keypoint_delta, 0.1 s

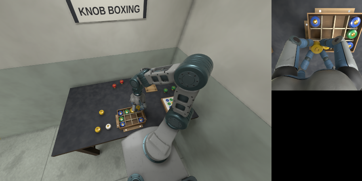R 18 631 352, 3 99 -10, -86 8 51, 34, tips 0 -26 157, 26 0 157, 0 27 157, -27 0 157. Base. Camera 740, 0 77 64, 100 0 0

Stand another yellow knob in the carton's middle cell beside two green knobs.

R453504478488499500514498485t500510496i483500492m500483492r517500492 B500500500
